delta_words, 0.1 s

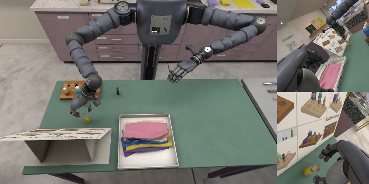R -278 719 387, 0 100 0, -91 0 -41, 43, tips 15 18 124, 24 75 125, 6 76 125, -10 40 67, -22 39 60. L 219 621 561, -44 84 -32, 71 54 45, 65, tips 15 -7 124, 21 -87 126, 4 -87 125, -12 -88 121, -27 -89 109. Base. Camera 826, 2 80 59, 100 -3 0

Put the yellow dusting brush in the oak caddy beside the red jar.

R down 4 near 1 close 1t500500500i500500500m500499500r500500500l500500500 L right 0 open 1t500500500i500500500m500500500r500500500l500499500 B500500500
